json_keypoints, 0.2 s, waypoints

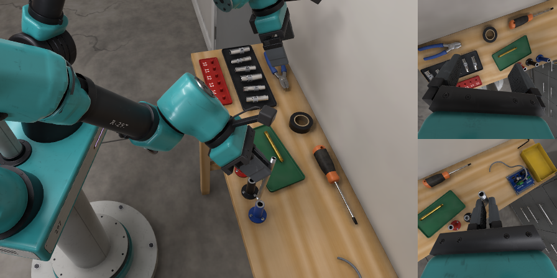R 614 -79 194, 75 -20 -63, -3 -96 27, 9. L 630 247 227, 43 -9 -90, -9 -99 6, 94. Camera 584 -465 791, -11 59 -80, 98 18 0
{"right": {"points": [524.5, -54.5, 270.2, 614.6, -64.4, 190.1, 613.6, -92.7, 198.0]}, "left": {"points": [578.5, 258.2, 334.7, 625.0, 190.2, 230.5, 635.1, 303.5, 223.5]}}

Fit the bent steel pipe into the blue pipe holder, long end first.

{"right": {"points": [518.7, -56.6, 256.4, 614.1, -71.0, 184.4, 613.6, -90.1, 190.3]}, "left": {"points": [578.5, 258.3, 334.7, 625.0, 190.4, 230.4, 635.2, 303.7, 223.4]}}
